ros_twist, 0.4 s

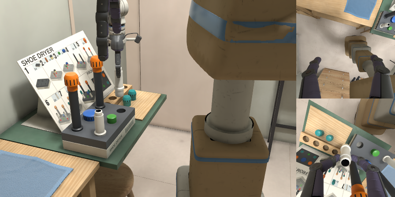R 348 -367 195, 0 0 -100, -14 99 0, 23, tips 0 -21 145, 0 19 146. L 266 222 502, 0 0 -100, 0 -100 0, 126, tips 0 75 146, 0 -74 147. Base. Camera 169 769 666, 5 -89 -45, -100 -6 -1

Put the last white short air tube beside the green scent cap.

right_twist: {linear: {x: -0.025, y: 0.130, z: -0.002}, angular: {x: 0.01, y: 0.01, z: -0.02}}
right_gripper: {position: 0.009}
right_thumb: {thumb_x: 0.000, thumb_y: 0.000, thumb_z: 0.000}
right_index: {index_x: 0.000, index_y: 0.000, index_z: 0.000}
left_twist: {linear: {x: 0.000, y: 0.001, z: 0.000}, angular: {x: 0.00, y: 0.00, z: 0.00}}
left_gripper: {position: 0.126}
left_thumb: {thumb_x: 0.000, thumb_y: 0.000, thumb_z: 0.000}
left_index: {index_x: 0.000, index_y: 0.000, index_z: 0.000}
cmd_vel: {linear: {x: 0.000, y: 0.000}, angular: {z: 0.000}}
